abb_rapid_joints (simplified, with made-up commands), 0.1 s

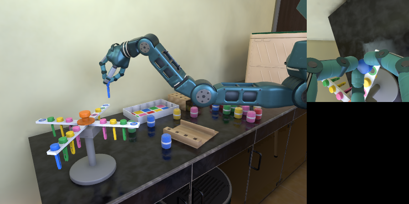R joints -58 83 57 -20 -63 -168, 514 587 312, 49 41 -77, -59 -50 -63, 13, tips 0 -9 147, 16 9 151, -15 9 151. Torso joints 336. Base. Camera -303 754 475, 86 -40 -32, -43 -90 -4
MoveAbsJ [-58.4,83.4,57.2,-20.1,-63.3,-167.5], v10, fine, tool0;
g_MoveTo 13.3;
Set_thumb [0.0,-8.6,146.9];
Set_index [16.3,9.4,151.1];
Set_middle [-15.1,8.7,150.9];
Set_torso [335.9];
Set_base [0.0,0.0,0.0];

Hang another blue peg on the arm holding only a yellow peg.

MoveAbsJ [-60.0,83.9,56.2,-20.2,-62.9,-167.4], v150, fine, tool0;
g_MoveTo 0.0;
Set_thumb [0.0,-8.2,147.1];
Set_index [2.9,1.8,143.9];
Set_middle [-2.4,1.5,144.1];
